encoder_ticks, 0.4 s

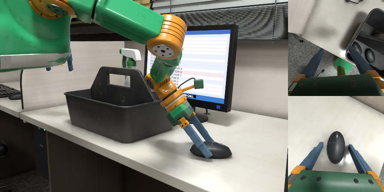R joints 65 37 -104 85 -144 83 130, 416 -293 20, 28 -56 -78, -89 -46 1, 80. L joints 67 86 -57 129 -100 95 75, 320 312 204, 22 14 -97, 55 -83 0, 80. Torso joints 785. Camera -232 -710 299, 69 70 -18, 72 -70 -1
2782,2469,860,3016,412,2989,3526,80,2811,3022,1402,3513,915,3132,2900,80,785

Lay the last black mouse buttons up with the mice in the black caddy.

2775,2467,859,3001,406,2973,3523,80,2811,3022,1402,3513,914,3132,2901,80,785
